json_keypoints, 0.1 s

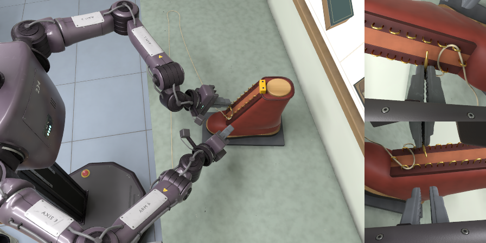R 653 18 157, 61 73 -31, 49 -4 87, 12. L 656 124 161, 82 21 -52, -50 -17 -85, 3. Base. Camera 565 -500 1103, -5 51 -86, 100 -3 -8
{"right": {"points": [580.0, -69.0, 194.2, 645.4, 19.1, 143.2, 661.0, 17.9, 171.1]}, "left": {"points": [557.1, 98.4, 223.5, 650.4, 121.9, 150.8, 661.8, 125.7, 170.3]}, "base": [0.0, 0.0, 0.000]}

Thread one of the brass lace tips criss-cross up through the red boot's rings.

{"right": {"points": [579.7, -66.3, 194.4, 646.0, 21.8, 144.7, 660.1, 20.6, 169.9]}, "left": {"points": [565.8, 96.5, 221.6, 659.5, 120.9, 149.9, 669.6, 124.4, 167.3]}, "base": [0.1, 0.0, 0.000]}
